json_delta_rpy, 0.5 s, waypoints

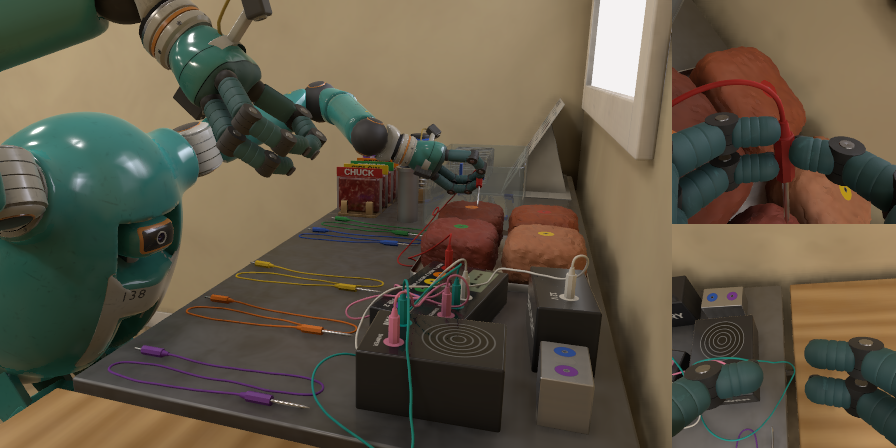R 611 -339 277, 76 1 -65, 1 -100 -1, 22, tips 0 -20 130, 12 19 131, -12 19 131. L 693 315 149, 90 28 -35, 44 -63 64, 3, tips 0 11 129, 12 -10 130, -12 -10 130. Base. Camera 803 -780 346, -34 90 -26, 94 35 -1

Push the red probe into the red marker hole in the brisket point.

{"right": {"position": {"x": 0.0, "y": -0.2, "z": -0.4}, "grip": 0.17, "thumb": {"thumb_x": 0.0, "thumb_y": 0.2, "thumb_z": 0.7}, "index": {"index_x": 0.0, "index_y": 0.6, "index_z": -0.1}, "middle": {"middle_x": 0.0, "middle_y": 0.7, "middle_z": 0.3}}, "left": {"position": {"x": 59.1, "y": 23.3, "z": 6.8}, "rotation": {"roll": 27.9, "pitch": 0.8, "yaw": -17.8}, "grip": 0.00, "thumb": {"thumb_x": 0.0, "thumb_y": -18.4, "thumb_z": -14.3}, "index": {"index_x": 0.0, "index_y": 15.7, "index_z": -10.2}, "middle": {"middle_x": 0.0, "middle_y": 17.8, "middle_z": -11.2}}, "base": {"forward": 0.3, "left": -0.2, "turn_left": 0.0}}
